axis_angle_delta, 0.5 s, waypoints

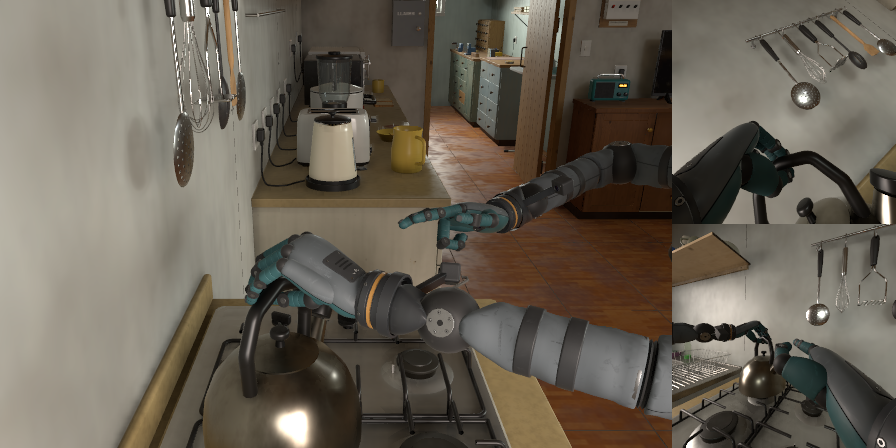R 371 266 198, -28 77 -57, 53 62 58, 41, tips 51 86 77, 26 139 103, 4 146 110, -9 38 58, -20 38 55. L 416 583 248, 79 24 -57, -54 -17 -82, 0, tips 15 -37 123, 21 -54 127, 5 -46 122, -13 -46 121, -28 -50 109. Camera -89 971 561, 67 -66 -35, -70 -71 0

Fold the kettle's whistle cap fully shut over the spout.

right position: 0.0 0.0 0.1; gripper: 4.1; thumb: 0.0 0.1 0.0; index: 0.0 0.0 0.0; middle: 0.0 0.0 0.0; ring: -0.1 0.0 0.1; little: 0.0 0.0 0.0
left position: -0.7 -0.2 0.3; rotation: -0.50 0.71 0.49 0.3; gripper: 2.9; thumb: 0.0 1.7 0.1; index: 0.0 -1.6 -0.1; middle: 0.0 -2.2 0.3; ring: -0.1 -2.3 0.2; little: 0.1 -2.2 0.0
